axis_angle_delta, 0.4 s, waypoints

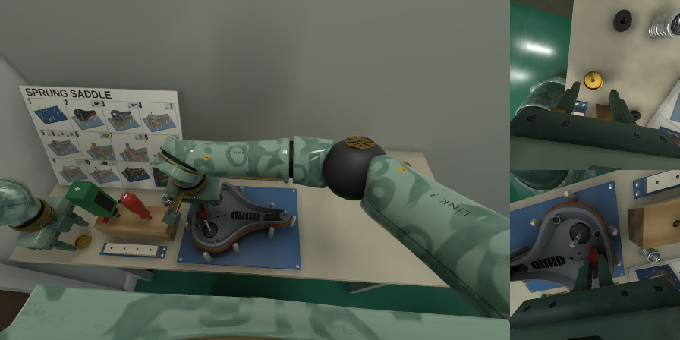R 352 151 88, 1 0 -100, 0 100 0, 12. L 273 485 37, 1 0 -100, 100 1 1, 54. Base. Camera 121 4 616, 56 4 -83, 6 -100 0

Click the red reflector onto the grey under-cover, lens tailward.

right position: 0.0 0.0 -1.6; rotation: 0.62 0.59 -0.52 0.4; gripper: 0.7
left position: 0.1 0.0 -0.1; rotation: -0.41 0.91 -0.08 0.1
base: 0.0 0.0 0.0
